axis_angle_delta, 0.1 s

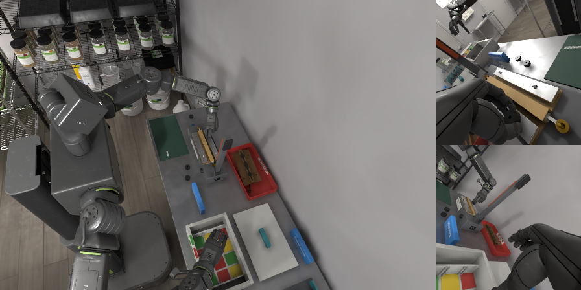R 366 -341 1041, 31 33 -89, 61 65 45, 81, tips 13 -11 103, 18 89 104, 3 89 105, -11 90 102, -24 88 86. L 551 210 934, 0 0 -100, 37 93 0, 18, tips 15 -25 104, 20 -55 105, 5 -56 106, -8 -36 47, -18 -35 43. Base. Camera 232 -575 1978, 26 54 -80, 93 -35 7

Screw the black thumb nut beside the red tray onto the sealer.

right position: -0.1 0.1 0.1; thumb: 0.0 0.0 0.0; index: 0.0 0.0 0.0; middle: 0.0 0.0 0.0; ring: 0.0 0.0 0.0; little: 0.0 0.0 0.0
left position: 0.0 0.1 0.0; rotation: 0.09 0.12 -0.99 0.5; gripper: 2.0; thumb: -0.1 0.1 0.0; index: 0.0 -0.2 0.0; middle: 0.0 -0.2 0.0; ring: 0.0 0.1 0.0; little: 0.1 0.1 0.1
base: 0.0 0.0 0.0
